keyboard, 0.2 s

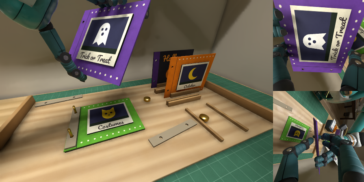R -22 -32 262, -41 70 -58, -41 -71 -57, 23, tips 0 -22 145, 12 19 146, -12 18 146. L -89 28 267, 47 60 65, -33 80 -50, 126, tips 0 85 139, 12 -84 140, -12 -84 140. Base. Head -19 30. Camera 247, 0 50 87, 100 0 0

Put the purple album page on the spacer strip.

R> z3 thumb 0 2 0
